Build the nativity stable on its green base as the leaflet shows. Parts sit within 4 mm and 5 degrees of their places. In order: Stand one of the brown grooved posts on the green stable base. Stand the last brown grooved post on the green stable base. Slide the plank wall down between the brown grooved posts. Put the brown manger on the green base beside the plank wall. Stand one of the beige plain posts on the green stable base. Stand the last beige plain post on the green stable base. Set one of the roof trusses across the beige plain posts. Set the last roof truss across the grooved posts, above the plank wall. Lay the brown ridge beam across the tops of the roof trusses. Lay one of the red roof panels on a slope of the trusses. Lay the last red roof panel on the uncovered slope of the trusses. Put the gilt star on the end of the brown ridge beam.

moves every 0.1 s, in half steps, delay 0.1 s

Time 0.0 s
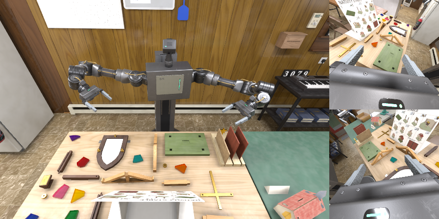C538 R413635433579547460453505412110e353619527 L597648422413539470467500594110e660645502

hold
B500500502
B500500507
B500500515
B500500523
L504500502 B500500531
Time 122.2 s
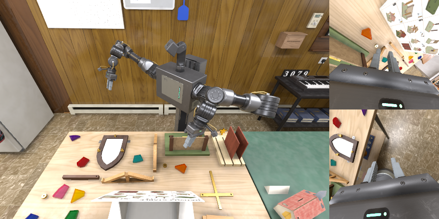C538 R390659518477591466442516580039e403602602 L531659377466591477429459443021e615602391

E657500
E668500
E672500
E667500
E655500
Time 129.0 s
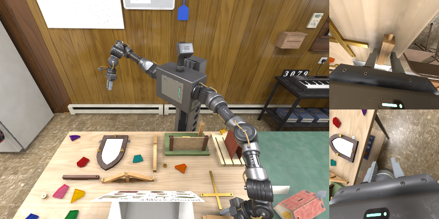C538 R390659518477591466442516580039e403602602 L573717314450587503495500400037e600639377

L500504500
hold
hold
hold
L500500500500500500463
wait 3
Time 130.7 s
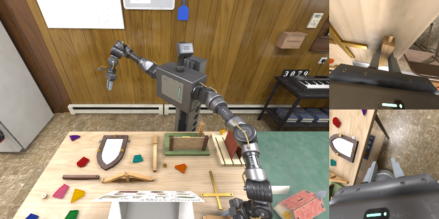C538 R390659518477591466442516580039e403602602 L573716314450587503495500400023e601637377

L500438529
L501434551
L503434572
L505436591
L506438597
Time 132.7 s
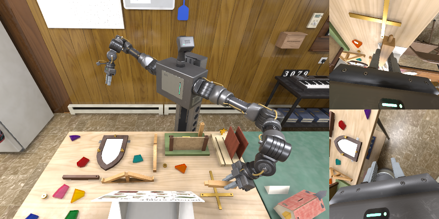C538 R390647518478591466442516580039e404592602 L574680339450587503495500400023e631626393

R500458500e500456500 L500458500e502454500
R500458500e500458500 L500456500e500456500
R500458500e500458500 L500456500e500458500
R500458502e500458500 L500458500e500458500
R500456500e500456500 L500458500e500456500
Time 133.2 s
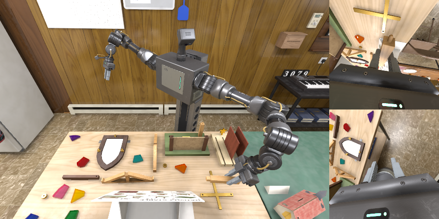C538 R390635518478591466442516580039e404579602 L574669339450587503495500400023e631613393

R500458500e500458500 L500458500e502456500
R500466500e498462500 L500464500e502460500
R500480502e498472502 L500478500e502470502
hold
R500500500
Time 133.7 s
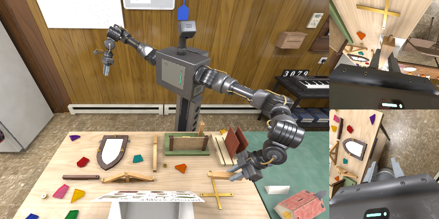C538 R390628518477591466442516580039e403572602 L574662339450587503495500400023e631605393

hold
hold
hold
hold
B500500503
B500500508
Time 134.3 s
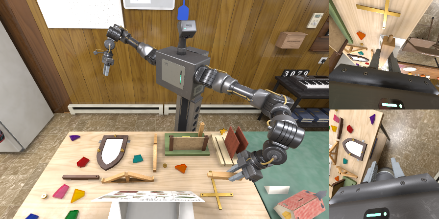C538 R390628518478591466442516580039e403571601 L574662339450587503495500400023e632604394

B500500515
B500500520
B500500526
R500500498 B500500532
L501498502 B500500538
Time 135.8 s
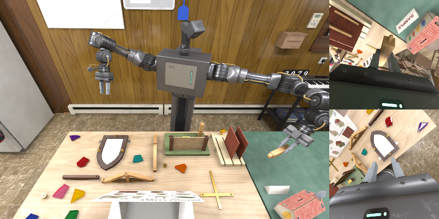C538 R412628449496591459411516543039e384571533 L658662378455587479542500409023e681605449

B500500582
B500500585
L501500501500498500500 B500500587
B500500587
B500500589
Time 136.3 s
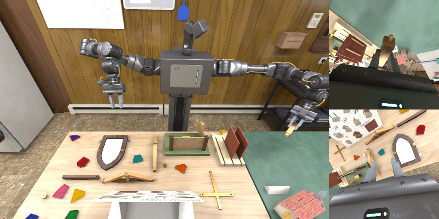C538 R440628414509591460402516515039e389571487 L697662420463587466568500426023e697605494

R500500500 B500500590
B500500590
B500500589
B500500590
B500500589
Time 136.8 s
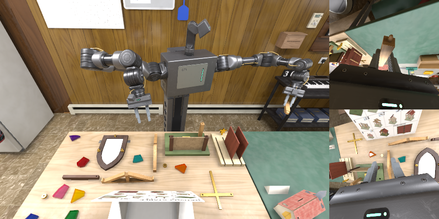C538 R486628387522591465403516480039e415571433 L724662482477587455589500455023e697605557

B500500588
B500500586
B500500583
B500500582
B500500579
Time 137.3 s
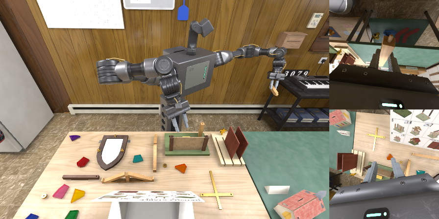C538 R531628377532591474414516451039e449571400 L728662541492587451599500484023e680605604

B500500577
B500500573
R498500502 B500500569
L499498498 B500500566
B500500562
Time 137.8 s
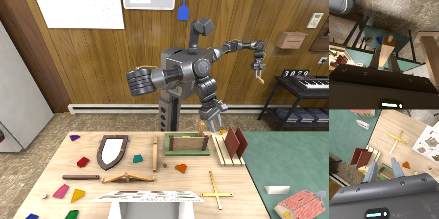C538 R570628381537591483430516431039e485571381 L718662590505587450599500511023e655605638

B500500556
B500500552
R498500499 L501500498 B500500547
B500500542
B500500536
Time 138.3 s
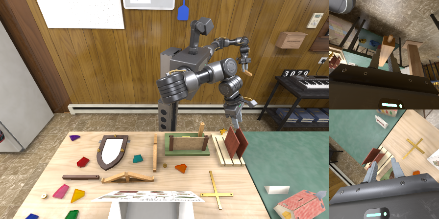C538 R594628388540591490443516420039e508571374 L705662619514587452596500527023e636605655

B500500530
R498500499 B500500525
L499498497500502500500 B500500519
B500500514
R497500498 L502500497 B500500508
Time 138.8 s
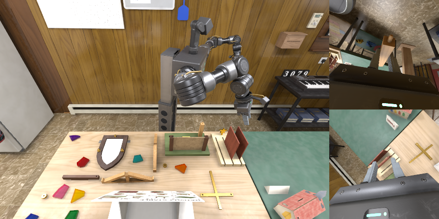C538 R607628394541591494451516414039e525571372 L695662635518587453593500536023e621604665

L501500498 B498500503
B491500500
B478500500
B465500500
B453500500
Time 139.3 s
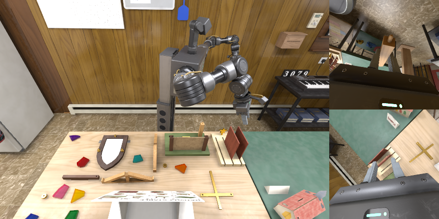C538 R601629397540591494451516414039e518572374 L688662638518587454593501537023e613604668

R489494504 B445500500
B437500501
B435500501
B434500501
B436500500
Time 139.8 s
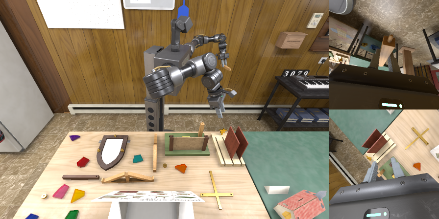C538 R571628408541591494452516414039e489571385 L657662650518587454593500537023e583604679

B441500501
B449500501
B459500501
B471500500
B484500500
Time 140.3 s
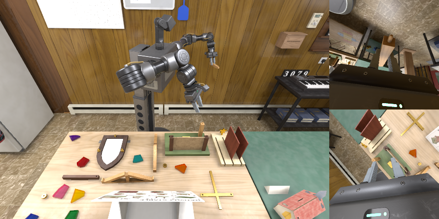C538 R547628417541591494452516414039e466571394 L633662659519586453593500537023e560604688

B495500497
B500500490
B501500478
B500500466
R494498498 L497496498 B500500455
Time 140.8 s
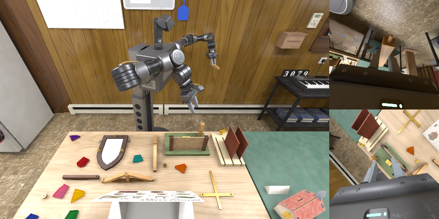C538 R542628415540591492448516416039e461571395 L637662653516587453594500533023e562604686

L498496496 B500500445
R497500498 B500500436
L503500495 B500500429
B500500425
B500500421
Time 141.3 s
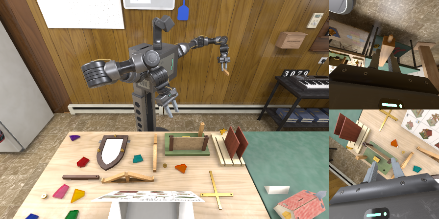C538 R511628404538591484431516429039e429572401 L656662615506587450599500512023e589604666

R496500499 B500500418
B500500416
R498500500 B500500419
B500500421
B500500427
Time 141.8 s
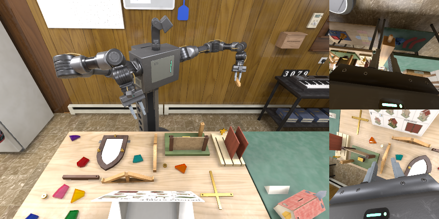C538 R463628401531591473412516454039e382572426 L667662555490587451598500480023e622604621

L500500502 B500500432
B500500441
R502500500 B500500450
L500500502 B500500460
L502500504 B500500471
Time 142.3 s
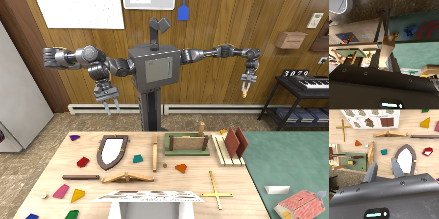C538 R433628407525591467405516473039e359572449 L664662516480587454592500460023e634604589

R502500502 B500500483
R504500499 L501500506
L501500504
R502498500
hold
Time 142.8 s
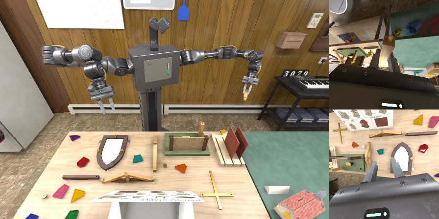C538 R429628408523591466404516476039e356572452 L664662511479587455591500457023e635604585

hold
hold
E496500
E480500
E451500
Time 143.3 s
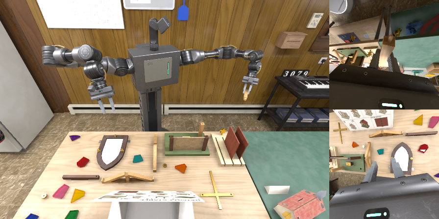C538 R429628408523591466404516476039e356571452 L664662511479587455591500458023e635604585

E417500
E385500
E362500
E352500
E353500
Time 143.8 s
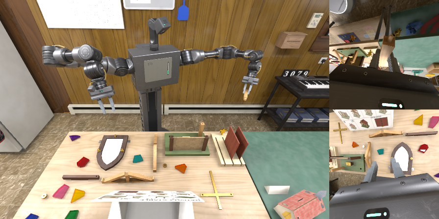C538 R429628408523591466404516476039e356571452 L664662511479587455591500458023e635604585

E368500
E393500
E429500
hold
hold
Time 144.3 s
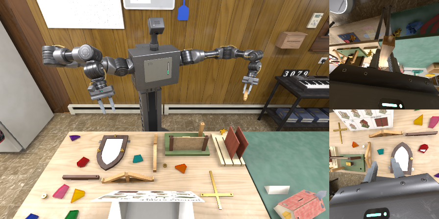C538 R429628408523591466404516476039e356571452 L664662511479587455591500458023e635604585

hold
hold
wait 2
R500504500
R500526500
R500554500 L501498496
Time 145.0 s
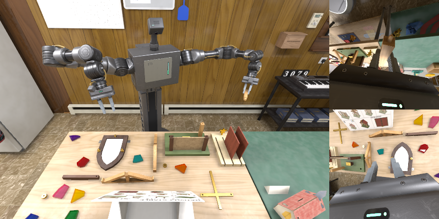C538 R429630408523591466404516476039e356572451 L664662511479587455591500458023e635604585

R498582499 L505486472501502498500
R498598499 L511474443499504496500
R498606499e496544484 L513464421499508487500
R499602498 L514466417498514477500
R498578499 L512468424497522466500
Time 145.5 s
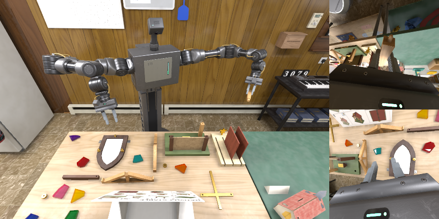C538 R429653408523591466404516476039e355582447 L666656498483588456588493453023e637598574

R499548502e497536489 L509472436494528459500
R499520504 L504474445495530455500
L502476447494532451500
R500500500 L496478443494532451500
L492480444496530451500
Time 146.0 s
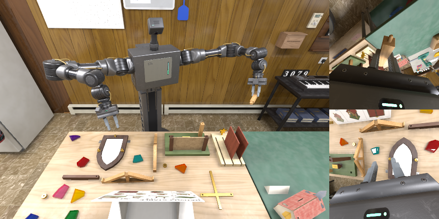C538 R429659408523591466404516476039e355587446 L667651485503589454567464435023e637595570

L490480444496530451500
L486478443496532453500
L482478443496532453500e499486487
L476480444496532451500
L471482445496530451500
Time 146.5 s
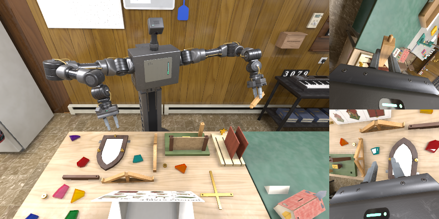C538 R429659408523591466404516476039e355587446 L664646471525582448529442424023e637593567

L467484444496532451500
L463484443496532453500
L457486443496532451500
L449486443496530451500
L443488443496530451500e499492467
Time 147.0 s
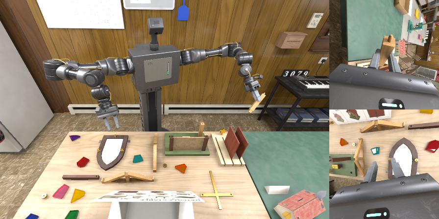C538 R429659408523591466404516476039e355587446 L654642455542564436478439424023e637591560

L436488444496532451500e499494467
L429490446496532451500e498494460
L419494447498532454500
L412496450498534454500
L399498451498534454500
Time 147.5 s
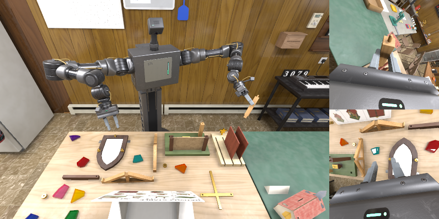C538 R429659408523591466404516476039e355587446 L638640443545547424440452435023e637589552

L391498452495534455500
L379500456497534458500e493518440
L370502461498536460500e492522436
L364504468499534465500e489528431
L360508473498532468500e487540430
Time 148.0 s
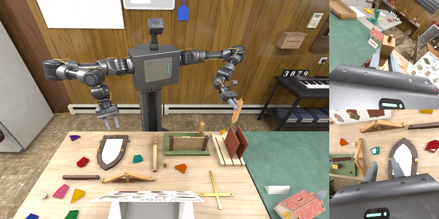C538 R429659408523591466404516476039e355587446 L609640432535530411412479458023e635593538

L361510480501530473500e485552430
L367514485502528478500e482568429
L390512492502522486500e479564441
L420510497502514492500e483554456
L438504498502510494500e485554471
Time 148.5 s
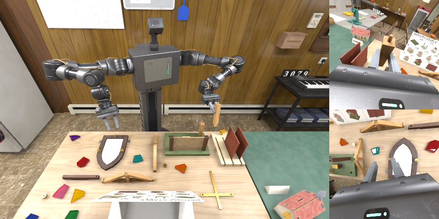C538 R429659408523591466404516476039e355587446 L577644428520526406402497479023e630607518

L442506499503510495500e488584482
L437510502503510495500e480620490
L412518505507512498500e466602466
L385528511511514497500e446568432
L366530514516516500500e427546408
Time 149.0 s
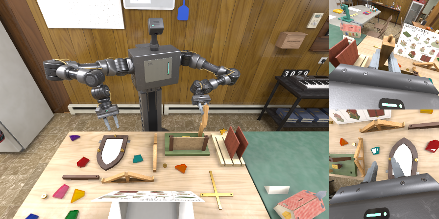C538 R429659408523591466404516476039e355587446 L558647430512531406401501488023e623628510

L361544523522516502500e415552407
L368550529526512505500e405556413
L377554536524510502500e404556425
L384562540518506503500
L395568538510504503500
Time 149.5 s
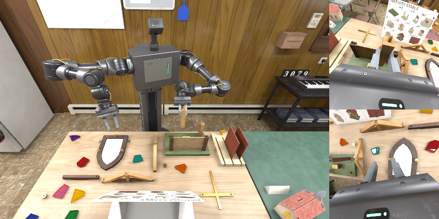C538 R429659408523591466404516476039e355587446 L529658436502547412400500498023e605639493

L417578534
L441588528e444498462
L468594518502500501500e460490471
L487590509e469488477
L499570504e481490487
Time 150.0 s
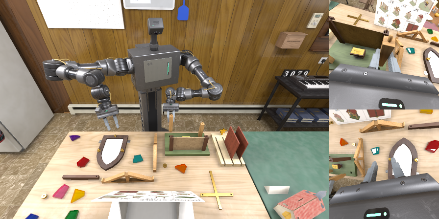C538 R429659408523591466404516476039e355587446 L513679442501549413400500498023e589639481

L501544502e487496493
L499518502e495500497
L499506502e498502499
hold
hold
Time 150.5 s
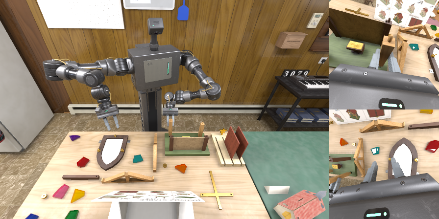C538 R429659408523591466404516476039e355587446 L513687443501550413400500498023e586638478

L500500500
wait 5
L501500502
hold
hold
hold
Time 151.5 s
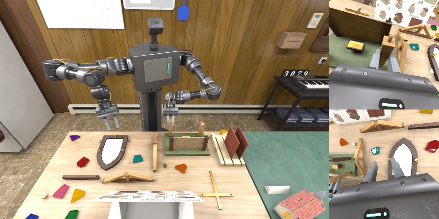C538 R429659408523591466404516476039e355587446 L513687443501550413400499498023e586637478

hold
L499504502
L501508502
L501512502501500498500
L501512502
L501512502
L502510501
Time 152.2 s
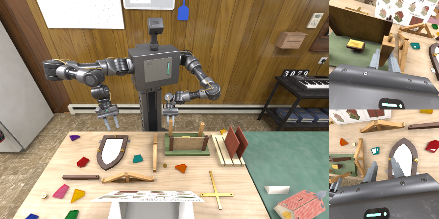C538 R429659408523591466404516476039e355587446 L513689443502550413400500498023e585637478

L500508500
L500508500
L500510500
L499512502
L501514502
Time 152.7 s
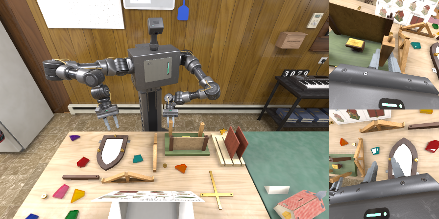C538 R429659408523591466404516476039e355587446 L513691443502549413400500498023e584636477

L501510502502500501500
L501510502
L501510502
L501510502
L501510502
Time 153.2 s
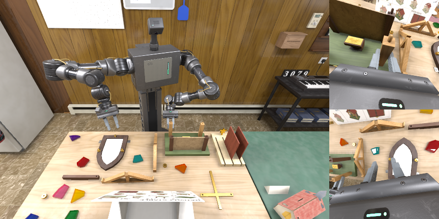C538 R429659408523591466404516476039e355587446 L513694443501550413400500499023e582635476

hold
hold
hold
L499502502502500501516
hold
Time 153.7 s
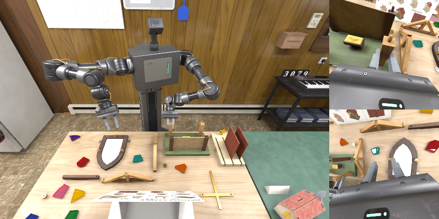C538 R429659408523591466404516476039e355587446 L513695443501550413400500498023e582635475

hold
hold
hold
hold
hold
hold
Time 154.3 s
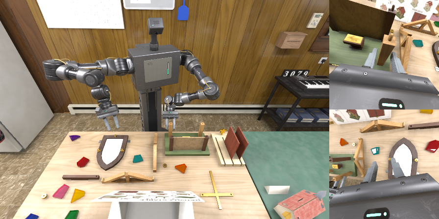C538 R429659408523591466404516476039e355587446 L513695443501550414400500498039e582636476

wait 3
R528514503501504502504 L500490515
R556530507502508507500 L500482531e499496498
R588548513506510510500 L502474546
R602554513506510510500 L508472548499502498500
R612560515506510508500 L516470541499506496500
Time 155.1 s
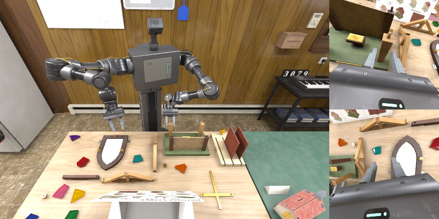C538 R440666410518593467402512482043e376580430 L513691449501550414400500499039e582636476

R610558515504508507500e676490423 L530470527500512494500e541472509
R609558517504508507500e676502439 L559472505503520490500e578444527
R610556515504508507500e669514456 L583472491504526486500e603420542
R606556516504510507500e655526471 L603472488506524485500e611410556
R596552513504508507500e637530483 L603472492510518486500e604420567
